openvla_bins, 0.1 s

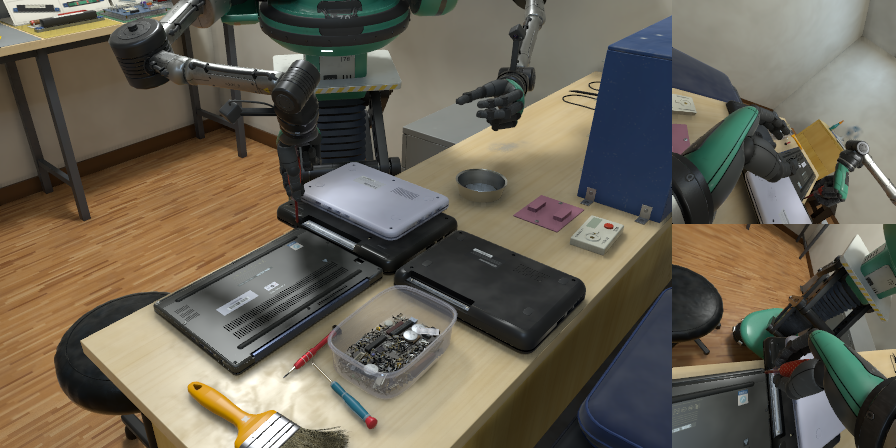R -70 -58 1056, 11 92 38, -17 -36 92, 9, tips 16 33 124, 25 58 125, 6 57 125, -10 43 56, -22 42 51. L 247 -215 1084, -89 27 -38, -46 -42 78, 42, tips 15 -18 124, 23 -75 126, 6 -75 125, -10 -40 66, -21 -39 60. Base. Camera 584, -2 -86 -51

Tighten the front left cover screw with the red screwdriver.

128 129 129 128 128 128 2 128 128 128 128 128 128 128 128 128 128 128 128 128 128 128 128 128 128 128 128 128 112 128 128 128 128 128 128 128 128 128 128 128 128 128 128 128 128 128 128
